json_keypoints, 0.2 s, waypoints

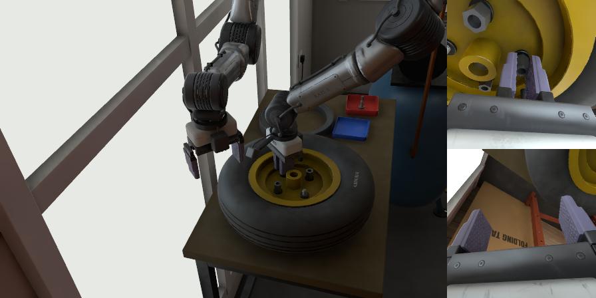R 523 -220 265, 0 0 -100, -70 71 0, 94. L 322 -118 113, 0 0 -100, -72 -70 0, 16. Camera 1198 94 837, -74 -32 -59, -33 94 -10
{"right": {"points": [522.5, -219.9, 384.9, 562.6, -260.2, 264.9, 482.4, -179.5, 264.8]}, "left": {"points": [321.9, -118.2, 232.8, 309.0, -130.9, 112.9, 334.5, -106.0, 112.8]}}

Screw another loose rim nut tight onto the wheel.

{"right": {"points": [522.6, -219.8, 384.6, 562.6, -260.2, 264.6, 482.3, -179.6, 264.7]}, "left": {"points": [321.5, -119.4, 232.9, 311.4, -121.8, 112.9, 330.9, -117.2, 112.9]}}
